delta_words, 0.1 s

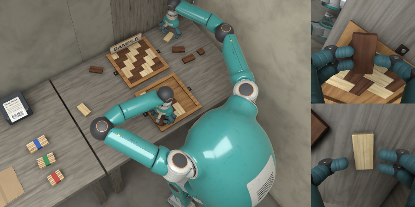R 149 1391 1187, 0 100 0, -82 0 58, 43, tips 0 -31 130, 12 30 131, -12 30 131. L 98 1373 647, 0 100 -1, -92 0 40, 28, tips 0 24 129, 12 -21 131, -12 -21 131. Base. Camera 1423, 4 88 47, 100 -5 0

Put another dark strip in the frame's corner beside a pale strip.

R right 0 open 1t500500500i500500500m500500500 L right 46 away 27 cw 8 tipright 1 close 15t500494497i500505498m500505498 B500500500
